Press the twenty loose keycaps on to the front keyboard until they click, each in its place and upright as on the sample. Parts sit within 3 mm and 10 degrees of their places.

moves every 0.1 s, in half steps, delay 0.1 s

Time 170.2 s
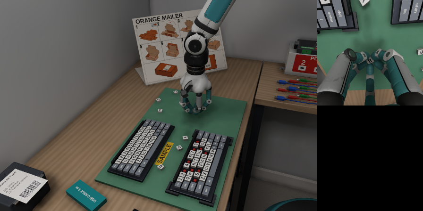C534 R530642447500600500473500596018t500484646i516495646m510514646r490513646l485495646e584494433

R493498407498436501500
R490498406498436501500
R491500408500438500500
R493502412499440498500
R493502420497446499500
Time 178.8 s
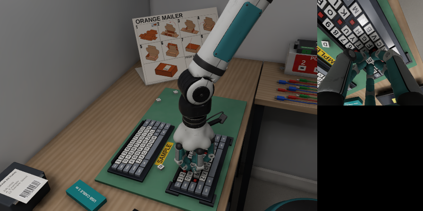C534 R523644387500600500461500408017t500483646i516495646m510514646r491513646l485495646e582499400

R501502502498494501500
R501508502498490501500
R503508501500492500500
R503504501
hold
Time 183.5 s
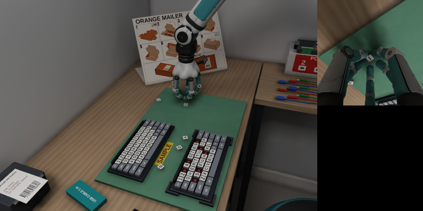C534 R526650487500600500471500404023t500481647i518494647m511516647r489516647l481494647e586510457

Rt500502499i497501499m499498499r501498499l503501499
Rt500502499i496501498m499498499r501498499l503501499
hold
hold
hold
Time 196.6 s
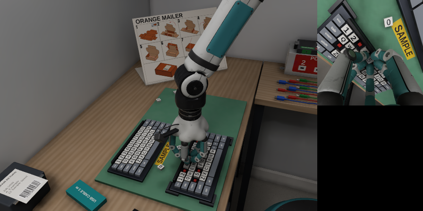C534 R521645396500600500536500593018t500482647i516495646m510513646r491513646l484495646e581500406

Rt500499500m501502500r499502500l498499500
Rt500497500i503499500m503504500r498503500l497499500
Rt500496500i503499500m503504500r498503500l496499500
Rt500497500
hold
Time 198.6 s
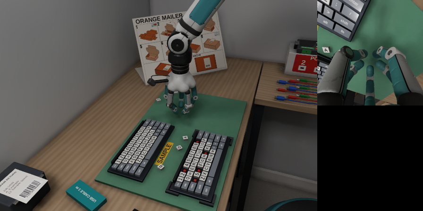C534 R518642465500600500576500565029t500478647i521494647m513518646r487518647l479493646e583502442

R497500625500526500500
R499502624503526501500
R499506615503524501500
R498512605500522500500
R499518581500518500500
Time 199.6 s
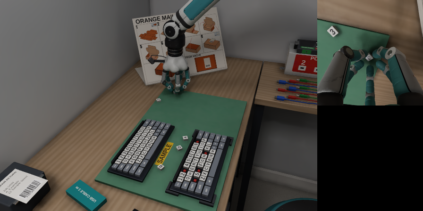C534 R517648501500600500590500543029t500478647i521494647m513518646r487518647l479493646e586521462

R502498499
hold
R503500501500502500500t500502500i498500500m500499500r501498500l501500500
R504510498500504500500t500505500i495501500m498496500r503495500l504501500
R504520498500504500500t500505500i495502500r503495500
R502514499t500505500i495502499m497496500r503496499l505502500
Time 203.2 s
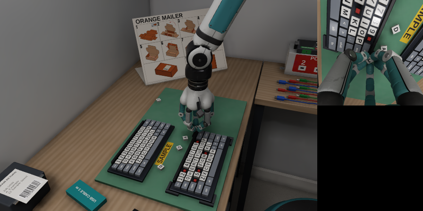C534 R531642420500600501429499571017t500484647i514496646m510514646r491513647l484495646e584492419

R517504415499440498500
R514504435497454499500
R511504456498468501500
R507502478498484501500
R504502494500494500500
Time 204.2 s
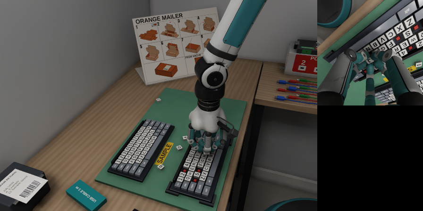C534 R534644404500600500408500539017t500484647i514496646m510514646r491513647l484495646e584492410

R503508501500484500500
R503508501498488501500
R503504501
R503502501500500500500
hold
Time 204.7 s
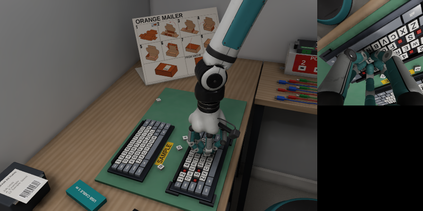C534 R534646404500600500405500531017t500484647i514496646m510514646r491512647l484495646e583494410

hold
hold
hold
Ri499500500
R503498501r500499500
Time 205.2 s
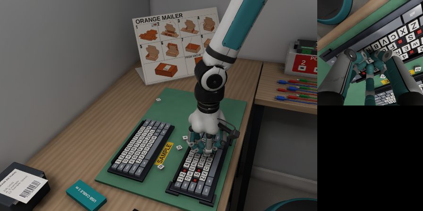C534 R534646404500600500405500532017t500484647i514496646m510514646r491512647l484495646e583494410

Rt500499500i501500500r500501500l499500500
Rm501501500
Rt500499500r499501500
Rt500498500i502499500m501502500r499501500l498499500
Rt500497500i503499500m502503500r498503500l497499500
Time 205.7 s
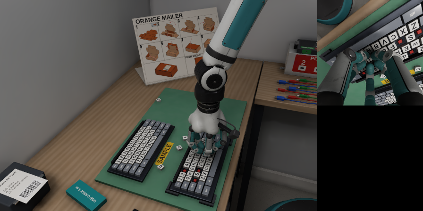C534 R534646404500600500405500532019t500483646i515495646m511515646r490513647l483495646e583494410

Rt500495500i504499500m502503500r497504500l496499500
Ri503499500m501502500l498499500
Rt500498500m500500501
Rm500499500
R502494504
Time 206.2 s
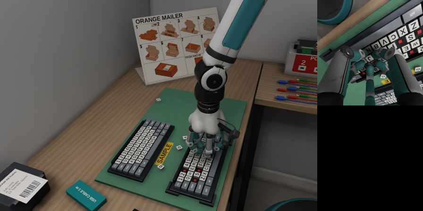C534 R534646404500600500405500532026t500478646i519494646m512517646r488516646l480494646e583494410

R499490507500498500500r499501501
R492484524500494500500i501499500r499502500
R483482545500488500500m500501501
R471484571500482500500i501499500m501501501l499500501
R463490593500476500500m501501501
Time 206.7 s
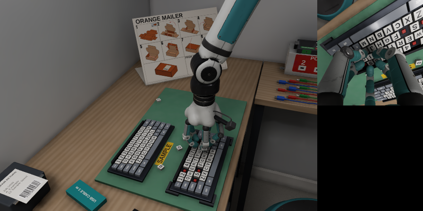C534 R529642416500600500402500521028t500478646i520493646m513517646r487518647l479493646e583493416

R456494606500474500500i501500500
R454496611500472500500m500501500
R454496611501472502500
R456498610501472502500
R454498611500472500500
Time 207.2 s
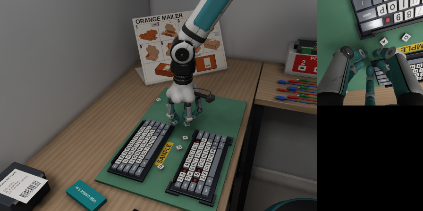C534 R516642446500600500400500495029t500478646i521493646m513518646r487518647l479493647e581500432

R454498611500472500500
R454500611501472502500
R454500611501472502500
R456506608501472502500
R461512599501474502500
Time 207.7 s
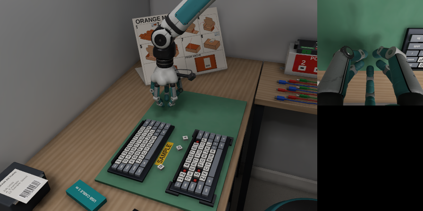C534 R503643476500600499405500469029t500478646i521493646m513518646r487518647l479493647e580517447

R470518576501480502500
R478518554501488502500
R488514529501494502500
R497510513
R501504502
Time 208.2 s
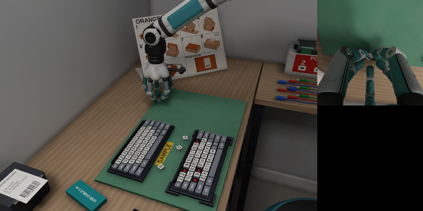C534 R498647486500600500408500461029t500478646i521493646m513518646r487518647l479493647e580533452

hold
hold
hold
R504510500500498500500t500502500i498501500m499498500r502498500l503501500
R505522502t500505500i496501500m497496500r503496500l505501500
R505518502i496501500r503496500l505501500
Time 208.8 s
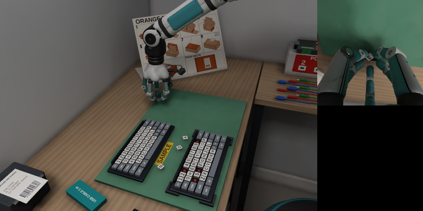C534 R498649486500600500408500461027t500479646i520494646m512517647r488517647l480494647e580536452

Rt500505500i496501500m497496500r503496500l505501500
Rt500501499i499501499m499499499r501498499l502501499
Rt500501499i498501499m499499499r501498499l502501499
Rm499499499l502501499
Rt500501500
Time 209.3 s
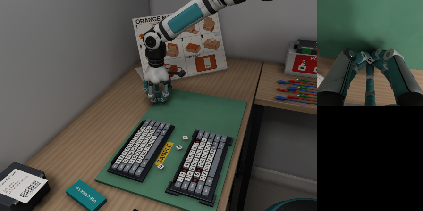C534 R498651486500600500408500461017t500484646i516495646m509513646r490513646l485495646e580537452

Ri499500500
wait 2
R504500498
R504490498
R504478498
R503464496
R504458491500502500500
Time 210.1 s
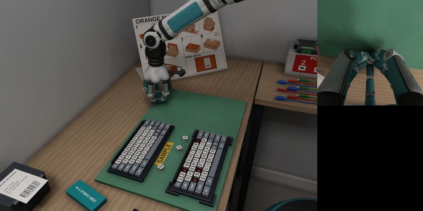C534 R498648486500600500408500461017t500484646i516495646m509513646r490513646l485495646e580533452

R510466470500508500500
R514478448500514500500
R518488421500518500500
R520494400500522500500
R523496387500526500500t500501500
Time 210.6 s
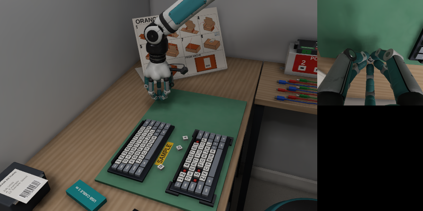C534 R501642472500600500404500471017t500484646i516495646m509513646r490513646l485495646e579517444

R524498384500528500500i499501500
R526498383500528500500
R526498383499528498500
R524496384497528499500m500499500
R524498384498528501500
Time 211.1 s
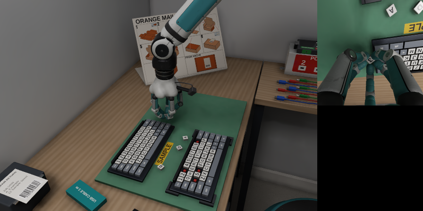C534 R507642440500600501400500497017t500484647i516495646m509513646r490513646l485495646e578506428

R526498383500526500500
R526498383500526500500
R524498384498528501500
R524498384498528501500
R523500392500526500500
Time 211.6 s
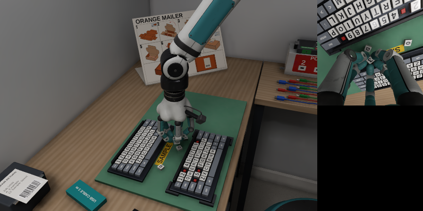C534 R513642405500600500403499525017t500484647i516495647m509513646r490513646l485495646e580502411

R521502401499524498500
R518504426497518499500
R512504449498512501500i498500499
R507502474
R504500491500502500500m499499500
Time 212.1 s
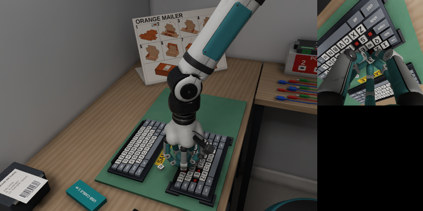C534 R517643387500600500408500539017t500484647i516495646m509513646r490513646l485495646e581502401

Ri499500499
hold
Rr501499500
hold
R503498501500502500500
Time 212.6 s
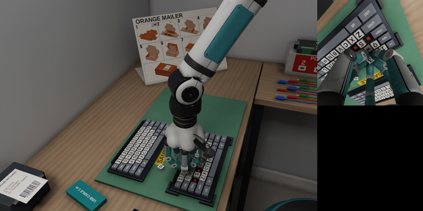C534 R517644387500600500408500539017t500484647i516495646m509513647r490513647l485495646e581502401

R503502501500512500500
R502506504500520500500
R502504504500516500500
R503502501
hold
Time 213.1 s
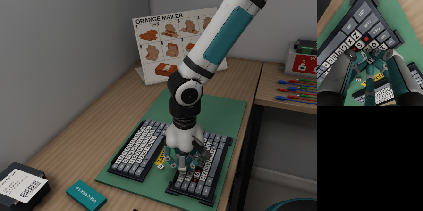C534 R517645387500600500413500549017t500484647i516495646m509513647r490513647l485495646e580504401

hold
hold
hold
Rt500501500i499500500m501500500r500500501l501500500
Rt500499500i501500500r500501500l499500500
Rm501501500r499501500
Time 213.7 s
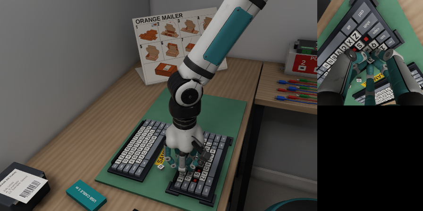C534 R517645387500600500413500549017t500483647i516495646m509513647r490513647l485495646e580504401

Rt500498500i502499500m501502500r499502500l498499500
Rt500498500r498502500l498499500
Rt500498500i502499500m502503500r498503500l497499500
Ri501500500r498503500
R502496504498502501500i499500500r499502500l499500500
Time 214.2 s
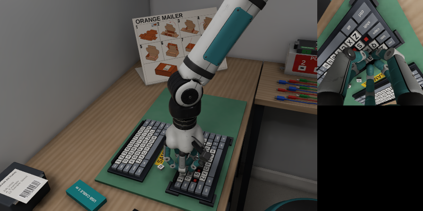C534 R517645387500600500413500549023t500481647i518494646m511515646r489516646l482494646e580504401

R502492508498504501500i499500500r499501500
R500486522500514500500
R500482547500528500500i501500500l499500500
R496486576500544500500
R492494598500558500500
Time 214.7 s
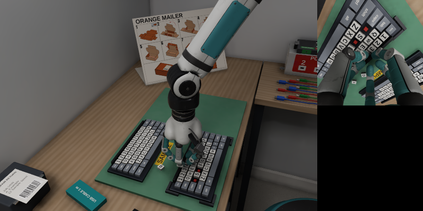C534 R516642397500600500424500566024t500481647i518494646m512516646r488517646l482494646e580501407

R493506596500558500500r500499500
R496516576501544502500
R499522546503528501500
R501520520
R503514505
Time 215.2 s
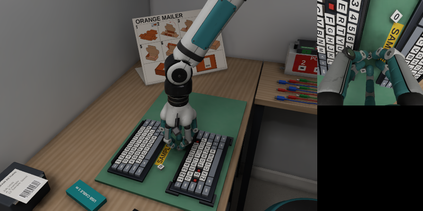C534 R514647414500600500452500587024t500481647i518494646m512516646r488516646l481494646e578505416

R503504501500500500500
hold
hold
R503498501
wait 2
R503506501
R503516501
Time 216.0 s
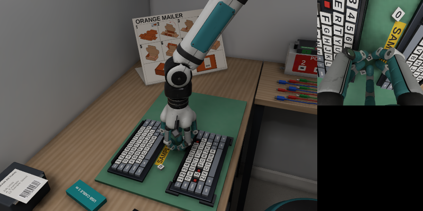C534 R514648414500600500452500588024t500481647i518494646m512516646r488516646l481494646e578506416

R503518501
Rl499499501
Rl497497502
Rl496496503
Rt500499500l495495503
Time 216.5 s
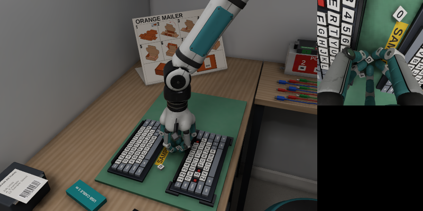C534 R514650414501600500451500587024t500480647i518494646m512516646r488516646l484497646e577508416

Rt500504500i498501501m498498501r502498501l500498502
Ri496501500m498496500r503497500l502499501
Rt500503500i498501500m499498500r502498500l500498501
Rt500501499i498501499m498497499r502498499l503500499
Rt500501499
hold
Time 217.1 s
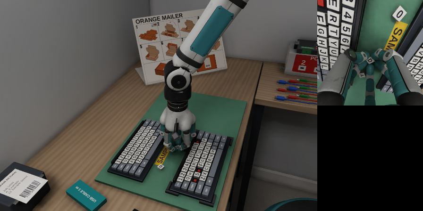C534 R514650414500600500452500588019t500484646i516495646m511515647r490514647l485495646e577508416

hold
hold
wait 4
R507496501
R507486501
R504472500500502500500
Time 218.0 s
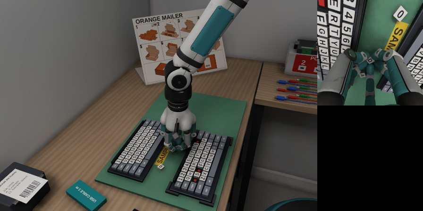C534 R514649414500600500452500587018t500484646i516495646m510514647r490514647l486496646e578507416

R505460497
R508462489500510500500
R513472477500522500500
R519484463500536500500
R527492448500550500500
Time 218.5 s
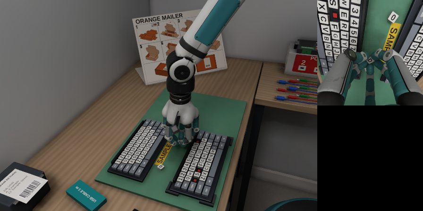C534 R517642408500600500471500596018t500484646i516495646m510514647r490514647l486496646e580500413

R530496440500558500500
R534498435500562500500
R533500438500562500500i498500500
R531502442500558500500
R526504451500548500500
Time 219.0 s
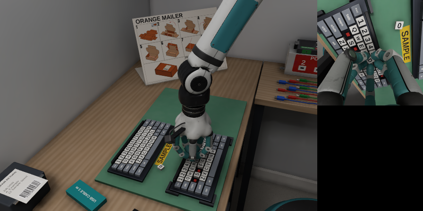C534 R525643391500600501525499597018t500484646i516495647m510514647r490514647l486496646e583497403

R519504463498536501500
R514504479498522501500
R508502494500510500500
R504500498
Ri499501499
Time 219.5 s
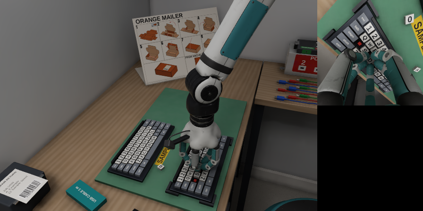C534 R527644387500600500539500592018t500484646i515495647m510514647r490514647l486496646e584497400

Rl501499500
R503498501r500498500
hold
R503502501i499500499l502500499
R504506500l502501499
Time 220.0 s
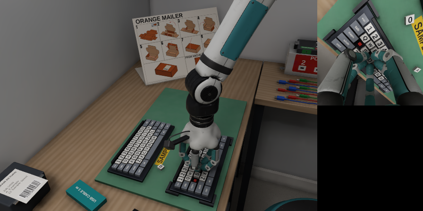C534 R527644387500600500539500592017t500484646i515495646m510514647r490513647l486495647e583497400

R504508500m500499500
R503506501
Rr501499499
hold
hold
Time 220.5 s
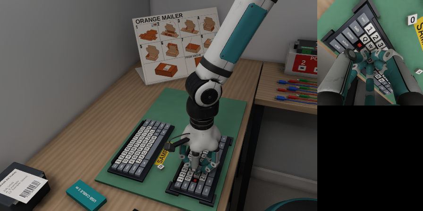C534 R527645387500600500539500592017t500484646i516495646m510514647r490513647l486495646e583498400

hold
Ri499500500
Rr500500499l501500500
Rt500499500i500500499m500501500r500501500l499500500
Ri501500500
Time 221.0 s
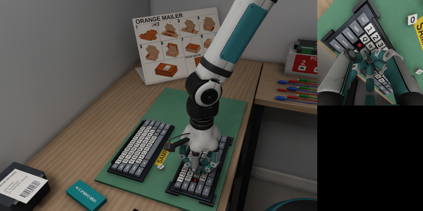C534 R527645387500600500539500592018t500484646i516495646m510514647r490513646l486495647e583498400

Rt500499500m501501500r499501500
Rt500499500i502499500m501502500l499499500
Rt500498500i503499500m502503500r498502500l498499500
Ri501500500
Rm502502500
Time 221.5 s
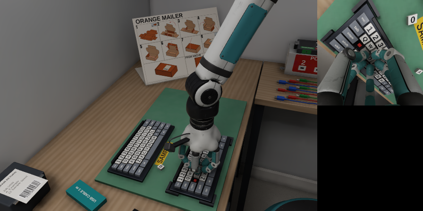C534 R527646387500600500539500592023t500481646i518494646m511516646r489515646l483494646e583498400

R502494499500498500500
R500490500500496500500
R498486501500486500500l498500500
R495482503498474501500t500499500i501499500
R487484505498458501500m499499500
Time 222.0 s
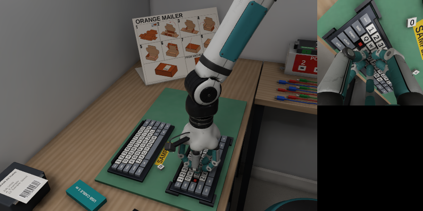C534 R526643387500600500529500596024t500481646i518495646m512517646r488516646l482494646e583497400

R483488506500444500500
R480494506500436500500
R479496506500432500500
R479496506500432500500
R480498506500432500500
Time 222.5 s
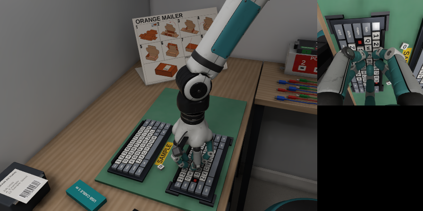C534 R520642388501600500465500594024t500480646i519494646m511516646r488516646l481494647e582499401

R480498506498430501500
R479498506498430501500
R479498506500430500500
R478498505500430500500
R480498506500432500500
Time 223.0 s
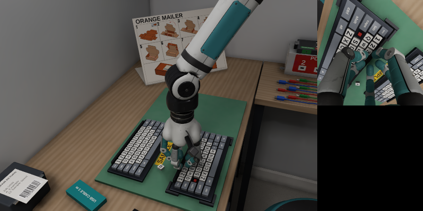C534 R514642390501600500419500558024t500480646i519494646m511516646r488516646l481494647e580503403

R480496506499432503500
R479498506498430501500
R479498506500430500500
R479498506500430500500
R479496504500430500500
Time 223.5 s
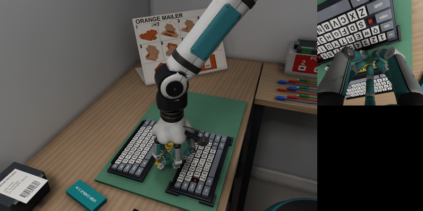C534 R508642391500600500400500497024t500480646i519494646m511516646r488516646l481494647e579507404

R480498506500432500500
R479500506499432503500
R480506506498434501500
R482510505500438500500
R487516505500450500500
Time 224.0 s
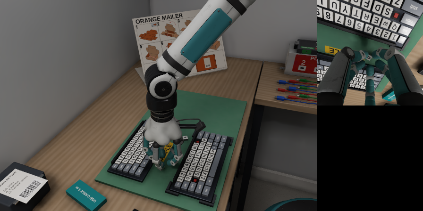C534 R501644392500600500423500436024t500480646i519494646m511516646r488516646l481494647e577513405

R491518505500464500500
R495516503501480502500
R500510500501492502500
R503504501
R503500501
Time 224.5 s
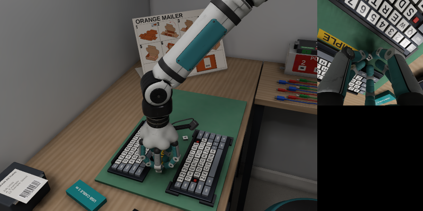C534 R500648393500600500433500426024t500480646i519494646m511516646r488516646l481494647e576517405

hold
hold
R503498501498498501500
R504502503
R504510503
R503518501
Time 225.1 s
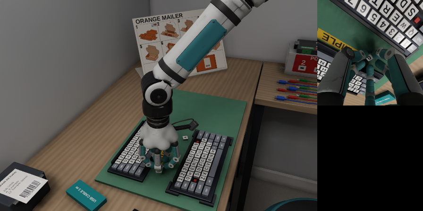C534 R500648393500600500433500425024t500480646i519494646m511516646r488516646l481494647e576518405

R503512501
hold
R504502500
hold
Rt500501500m499499500r501499500l501500500
Rt500504500i496501500m497496500r503497500l504501500
hold
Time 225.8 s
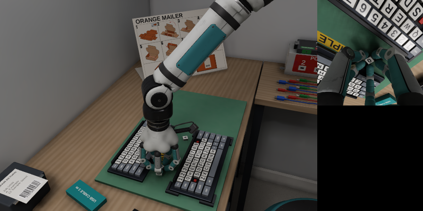C534 R500650393500600500433500426023t500480646i519494646m511516646r489515646l482494646e575520405

Rt500504500
Rt500501500i499501499
R505502504
hold
R505502504502500499500r500499499
hold
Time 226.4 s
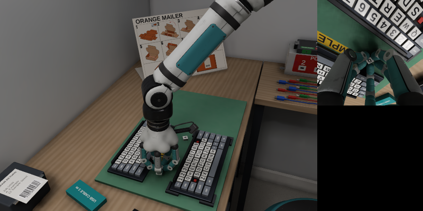C534 R500650393500600500433500425017t500484647i515495645m510514647r491513646l485495647e575520405

hold
hold
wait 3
R505500502
R504492503
R504480503
